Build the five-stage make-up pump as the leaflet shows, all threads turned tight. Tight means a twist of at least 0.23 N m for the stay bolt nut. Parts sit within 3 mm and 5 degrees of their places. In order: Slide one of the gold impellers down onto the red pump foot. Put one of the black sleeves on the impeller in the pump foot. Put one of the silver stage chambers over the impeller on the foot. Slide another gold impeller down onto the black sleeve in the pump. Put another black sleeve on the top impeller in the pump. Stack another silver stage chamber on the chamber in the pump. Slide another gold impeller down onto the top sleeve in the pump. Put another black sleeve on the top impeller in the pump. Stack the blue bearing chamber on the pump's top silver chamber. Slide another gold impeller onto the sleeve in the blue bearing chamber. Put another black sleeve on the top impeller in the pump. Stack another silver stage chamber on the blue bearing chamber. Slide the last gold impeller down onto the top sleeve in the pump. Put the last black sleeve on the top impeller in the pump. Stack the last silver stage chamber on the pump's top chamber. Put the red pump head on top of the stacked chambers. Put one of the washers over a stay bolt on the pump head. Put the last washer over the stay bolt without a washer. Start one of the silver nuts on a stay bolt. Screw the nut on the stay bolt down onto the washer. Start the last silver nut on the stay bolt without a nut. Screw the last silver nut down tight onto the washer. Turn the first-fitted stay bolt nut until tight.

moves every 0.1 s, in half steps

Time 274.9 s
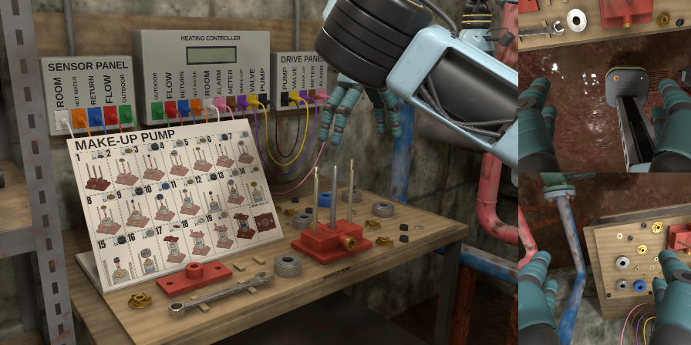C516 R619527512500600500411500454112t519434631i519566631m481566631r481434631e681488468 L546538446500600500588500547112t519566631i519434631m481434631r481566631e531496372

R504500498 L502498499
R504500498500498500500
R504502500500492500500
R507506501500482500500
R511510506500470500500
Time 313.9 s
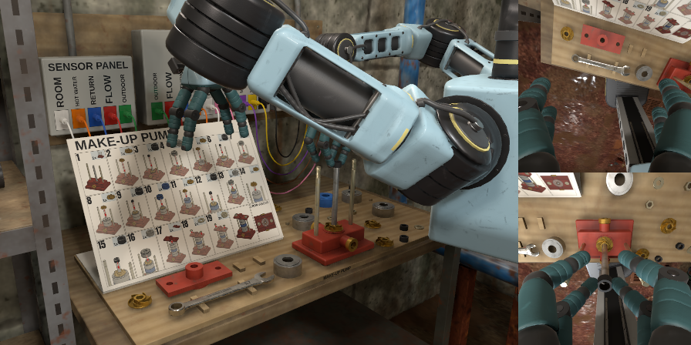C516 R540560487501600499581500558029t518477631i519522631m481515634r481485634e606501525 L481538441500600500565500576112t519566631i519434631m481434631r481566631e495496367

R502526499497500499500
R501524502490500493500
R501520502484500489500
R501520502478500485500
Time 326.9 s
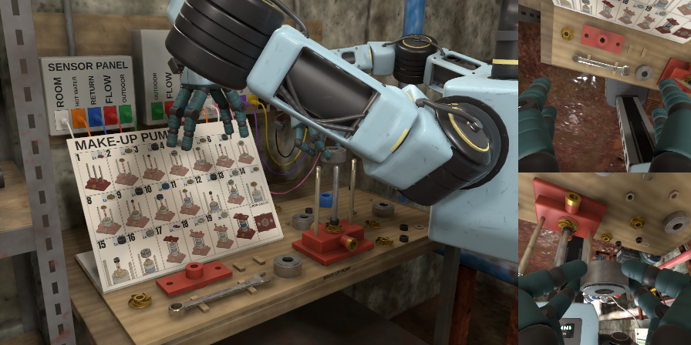C516 R540562508546584472552499585030t518477609i519523609m481533633r481466633e592509520 L481538441500600500565500576112t519566631i519434631m481434631r481566631e495496367

R498458385498562501500
R512480403498552501500
R516496427497540499500
R513504459497524499500
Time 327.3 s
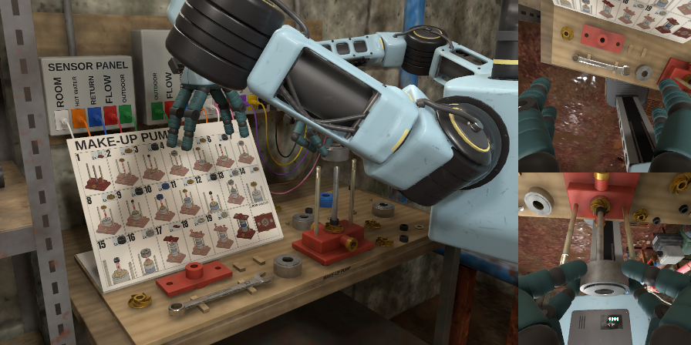C516 R540557489534584458578500562030t518477609i519523609m481533633r481466633e597505522 L481537441500600500565500576112t519566631i519434631m481434631r481566631e495496367

hold
R504502494
hold
hold
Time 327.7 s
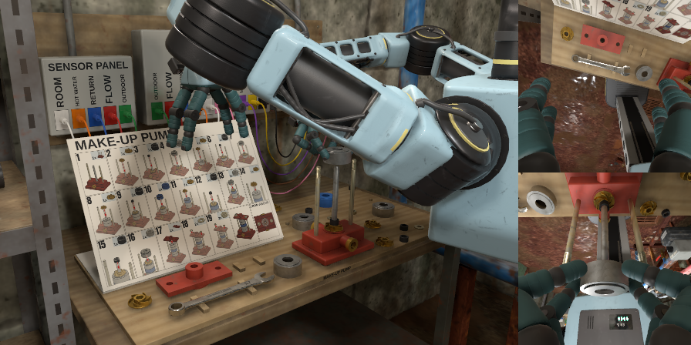C516 R540557487532584456581500558030t518477609i519523609m481533633r481466633e598505523 L481538441500600500565500576112t519566631i519434631m481434631r481566631e495496367

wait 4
R503498501
hold
hold
R503514501
R503532501
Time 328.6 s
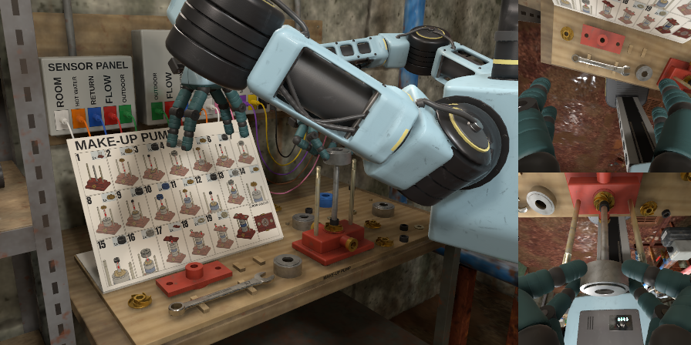C516 R540558487532584455581500558030t518477609i519523609m481533633r481466633e598505523 L481538441500600500565500576112t519566631i519434631m481434631r481566631e495496367

R503556501
R503570501
R503586501e489530505
R503594501
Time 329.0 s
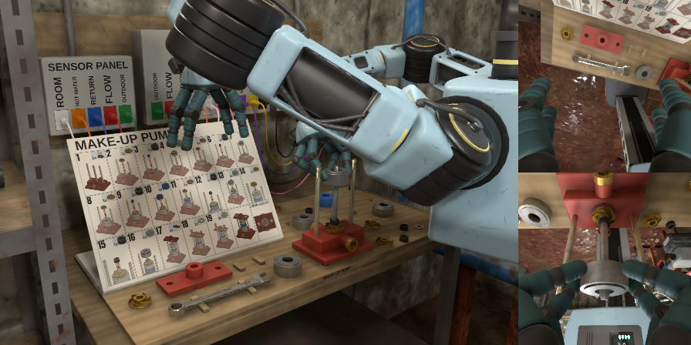C516 R540569487532584455581500558030t518477609i519523609m481533633r481466633e597509524 L481538441500600500565500576112t519566631i519434631m481434631r481566631e495496367

R502598499
R502598499
R502586499
R503570501
